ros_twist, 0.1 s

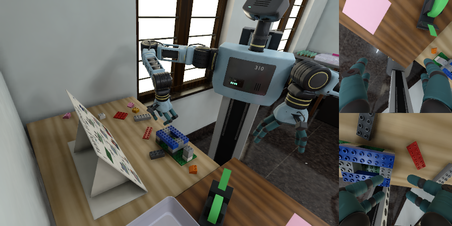R 332 -305 100, -14 2 -99, -24 -97 1, 40, tips 19 -28 113, 19 28 113, -19 28 113, -19 -29 114. L 431 150 251, -1 0 -100, 19 -98 0, 112, tips 19 66 131, 19 -66 131, -19 -66 131, -19 66 131. Base. Camera 1022 13 624, -78 -33 -53, -43 90 8

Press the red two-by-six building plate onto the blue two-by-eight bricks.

right_twist: {linear: {x: 0.018, y: -0.155, z: -0.094}, angular: {x: 0.07, y: -0.25, z: 1.14}}
right_gripper: {position: 0.039}
right_thumb: {thumb_x: 0.000, thumb_y: 0.000, thumb_z: 0.000}
right_index: {index_x: 0.000, index_y: -0.027, index_z: -0.005}
right_middle: {middle_x: 0.000, middle_y: -0.027, middle_z: -0.005}
right_ring: {ring_x: 0.000, ring_y: 0.029, ring_z: -0.008}
left_twist: {linear: {x: 0.000, y: 0.000, z: 0.000}, angular: {x: 0.00, y: 0.00, z: 0.00}}
left_gripper: {position: 0.112}
left_thumb: {thumb_x: 0.000, thumb_y: 0.000, thumb_z: 0.000}
left_index: {index_x: 0.000, index_y: 0.000, index_z: 0.000}
left_middle: {middle_x: 0.000, middle_y: 0.000, middle_z: 0.000}
left_ring: {ring_x: 0.000, ring_y: 0.000, ring_z: 0.000}
cmd_vel: {linear: {x: 0.000, y: 0.000}, angular: {z: 0.00}}
